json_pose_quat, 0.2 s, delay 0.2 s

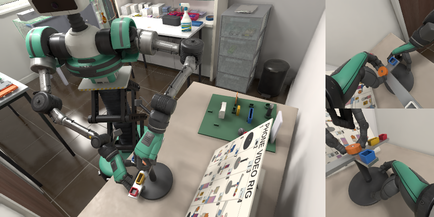R 527 279 30, -2 72 -69, 99 11 9, 72, tips 16 3 124, 24 90 126, 6 91 125, -10 40 66, -21 39 60. L 526 328 153, 0 0 -100, -82 57 -1, 25, tips 19 -26 124, 24 -68 126, 5 -64 124, -10 -41 57, -21 -41 52. Base. Camera 869 475 721, -72 -14 -68, -7 99 -12
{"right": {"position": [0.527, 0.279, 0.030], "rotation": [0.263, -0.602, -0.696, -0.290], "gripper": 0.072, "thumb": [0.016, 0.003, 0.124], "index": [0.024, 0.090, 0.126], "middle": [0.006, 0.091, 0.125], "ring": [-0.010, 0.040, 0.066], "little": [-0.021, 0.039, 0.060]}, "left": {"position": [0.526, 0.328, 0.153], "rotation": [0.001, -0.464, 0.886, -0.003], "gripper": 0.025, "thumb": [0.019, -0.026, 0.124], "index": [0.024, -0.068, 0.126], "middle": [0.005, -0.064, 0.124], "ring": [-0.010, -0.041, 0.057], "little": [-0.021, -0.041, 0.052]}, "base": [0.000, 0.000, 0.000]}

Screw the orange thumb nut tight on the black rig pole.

{"right": {"position": [0.528, 0.276, 0.023], "rotation": [0.255, -0.601, -0.699, -0.291], "gripper": 0.073, "thumb": [0.003, 0.003, 0.123], "ring": [-0.009, 0.040, 0.066], "little": [-0.021, 0.039, 0.059]}, "left": {"position": [0.525, 0.325, 0.153], "rotation": [-0.003, -0.428, 0.904, -0.003], "gripper": 0.011, "thumb": [0.015, -0.063, 0.108], "index": [0.021, -0.045, 0.118], "middle": [0.005, -0.047, 0.116], "ring": [-0.010, -0.044, 0.056]}}
